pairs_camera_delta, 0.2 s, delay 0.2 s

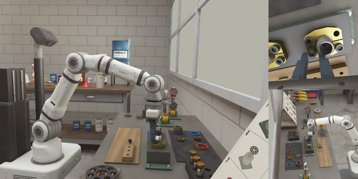R 79 197 880, -1 99 13, -22 12 -97, 21. Base. Camera 397, 2 -99 -13

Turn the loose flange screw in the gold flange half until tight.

position x=+1 y=+0 z=+3 rotation rx=-0.2 ry=+10.3 rz=+1.4 grip=-9 | base forward=+0 left=+0 turn_left=+0.0
